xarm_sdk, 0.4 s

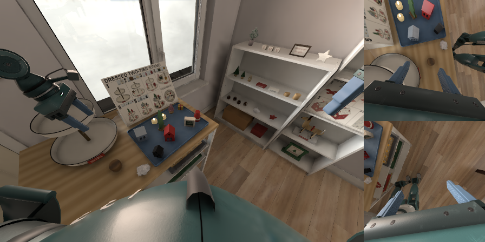R 328 -332 424, 0 0 -100, 0 -100 0, 110. L 376 379 273, 13 -27 -95, -91 -41 0, 72. Base. Head 6 46. Camera 109 9 580, 69 7 -72, 11 -99 0
right.set_servo_cartesian([327.7, -332.1, 423.8, -180.0, 0.0, 0.0])
right.set_gripper_position(850)
left.set_servo_cartesian([376.3, 379.2, 272.5, -179.7, -17.4, -66.2])
left.set_gripper_position(556)
base.move(0.0, 0.0, 0.0)
head.move(6.0, 45.8)

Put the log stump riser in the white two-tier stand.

right.set_servo_cartesian([327.8, -332.1, 423.7, -180.0, 0.0, 0.0])
left.set_servo_cartesian([348.0, 360.8, 161.1, -179.7, -24.9, -77.1])
base.move(0.0, -0.2, 0.0)
head.move(6.0, 45.7)
